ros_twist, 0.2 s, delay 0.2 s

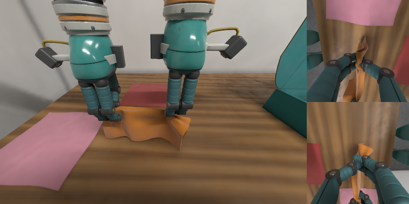R 365 -43 919, 1 0 -100, -100 0 -1, 0, tips 0 2 142, 12 -2 144, -12 4 147. L 368 88 904, 0 0 -100, 100 0 0, 0, tips 0 8 146, 12 -2 147, -12 -4 147. Base. Head 0 35. Camera 196 0 1055, 82 0 -57, 0 -100 0

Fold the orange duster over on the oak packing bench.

right_twist: {linear: {x: 0.000, y: 0.000, z: 0.008}, angular: {x: 0.00, y: 0.00, z: 0.00}}
right_gripper: {position: 0.000}
right_thumb: {thumb_x: 0.000, thumb_y: 0.000, thumb_z: 0.000}
right_index: {index_x: 0.000, index_y: 0.000, index_z: 0.000}
right_middle: {middle_x: 0.000, middle_y: 0.000, middle_z: 0.000}
left_twist: {linear: {x: 0.000, y: 0.000, z: 0.005}, angular: {x: 0.00, y: 0.00, z: 0.00}}
left_gripper: {position: 0.000}
left_thumb: {thumb_x: 0.000, thumb_y: 0.000, thumb_z: 0.000}
left_index: {index_x: 0.000, index_y: 0.000, index_z: 0.000}
left_middle: {middle_x: 0.000, middle_y: 0.000, middle_z: 0.000}
cmd_vel: {linear: {x: 0.000, y: 0.000}, angular: {z: 0.00}}
head: {pan: 0.00, tilt: 0.00}
